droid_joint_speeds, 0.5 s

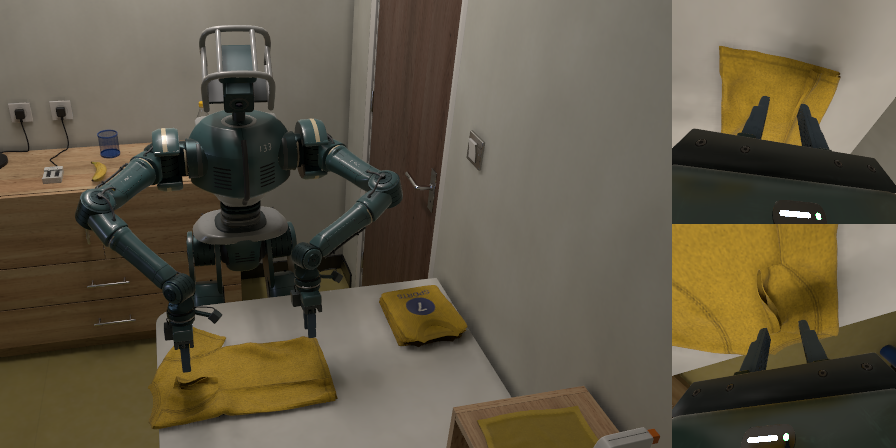R joints 92 36 -117 84 -92 59 -39, 544 -215 878, 15 0 -99, 99 -2 15, 40. L joints 90 28 -109 92 -102 68 -21, 514 111 906, 20 1 -98, 98 0 20, 39. Torso joints 433. Base. Camera 1891 -202 2077, -83 22 -51, 24 97 3

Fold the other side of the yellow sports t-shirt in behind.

[-0.32, -0.43, 0.12, -0.99, 0.38, 0.15, -0.63, 0.64, -0.02, 0.02, -0.07, 0.05, 0.08, -0.02, 0.00, 0.64, 0.000, 0.000, 0.000, 0.000]
